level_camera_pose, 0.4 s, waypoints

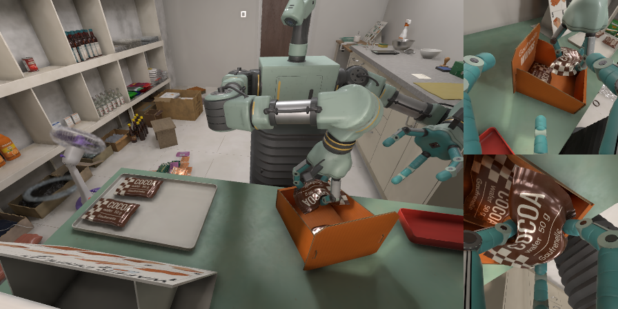R 208 396 415, -5 98 17, -21 -18 96, 60, tips 0 -38 147, 33 19 146, -33 19 147. L 409 323 408, -84 34 -43, -54 -62 57, 119, tips 0 68 147, 59 -34 147, -58 -34 147. Base. Camera 527, -2 56 83, 100 3 0
R552599354495598517479482596060t500500500i500500500m500500500 L602581352416534457446438557119t500500500i500500500m500500500 B500500500

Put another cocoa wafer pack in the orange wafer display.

R555620359496598517479482596057t500502499i498499500m502499499 Lt500500499m500500501
